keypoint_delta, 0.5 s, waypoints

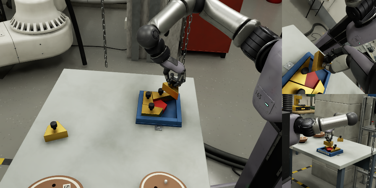R 130 522 709, 0 100 5, 99 1 -12, 8, tips 13 29 103, 21 52 106, 5 48 105, -8 32 50. Base. Camera 637, 2 63 78, 100 -4 0

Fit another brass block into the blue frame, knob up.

R501530498507499500491499502t502514495i499493498m500495497r500500500 B500500500
